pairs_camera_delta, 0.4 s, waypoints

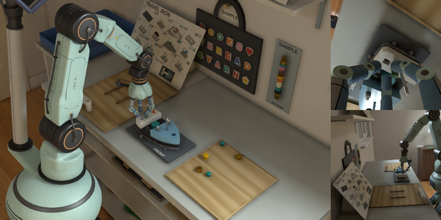R -97 7 1843, -1 78 62, 76 -40 51, 18, tips 0 -17 146, 14 9 147, -15 10 148. Base. Camera 1261, 0 -78 -62

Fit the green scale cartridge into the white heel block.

position x=+1 y=-8 z=-5 grip=-4 thumb thumb_x=+0 thumb_y=+1 thumb_z=+0 index index_x=-1 index_y=-1 index_z=+0 middle middle_x=+1 middle_y=-1 middle_z=-1 | base forward=-1 left=+0 turn_left=+0.0
